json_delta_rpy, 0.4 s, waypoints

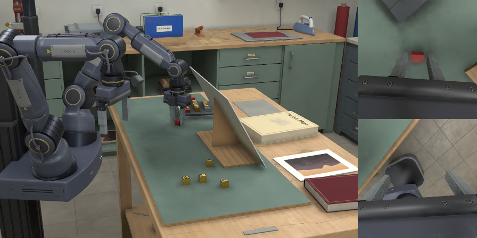R 341 -350 1093, -1 0 -100, -35 -94 0, 110. L 477 202 895, 0 0 -100, 87 -50 0, 38. Base. Camera 636 -1588 1587, -8 93 -36, 100 9 0

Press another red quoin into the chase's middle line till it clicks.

{"right": {"position": {"x": 0.0, "y": -0.4, "z": -0.2}, "rotation": {"roll": 0.0, "pitch": -0.1, "yaw": 0.5}}, "left": {"position": {"x": 0.0, "y": 0.3, "z": 2.9}, "rotation": {"roll": 0.0, "pitch": -0.1, "yaw": 0.5}, "grip": 0.00}, "base": {"forward": -0.3, "left": 0.6, "turn_left": 0.0}}
